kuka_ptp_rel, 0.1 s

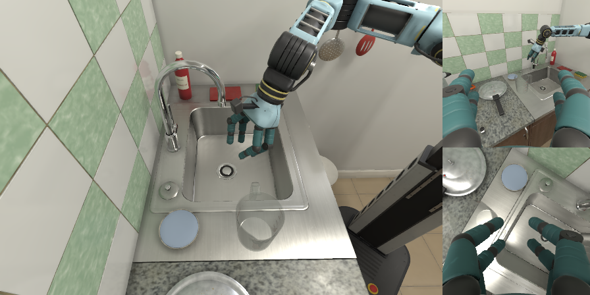R joints -29 94 30 104 -101 71 -58, 496 -481 1164, 39 -13 -91, -25 -97 3, 34, tips 19 -25 131, 19 25 131, -19 25 131, -19 -25 131. L joints 19 27 7 127 -82 74 -123, 437 108 1332, 30 -95 -10, -95 -30 -5, 112, tips 19 66 131, 19 -66 131, -19 -66 131, -19 66 131. Torso joints 856. Camera 778 -264 1582, -45 -46 -77, -70 72 -2

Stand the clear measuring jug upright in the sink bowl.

R: PTP_REL {A1 -4.24, A2 3.02, A3 1.24, A4 -1.55, A5 3.11, A6 -3.97, A7 -3.16}
R: GRIP(33.7)
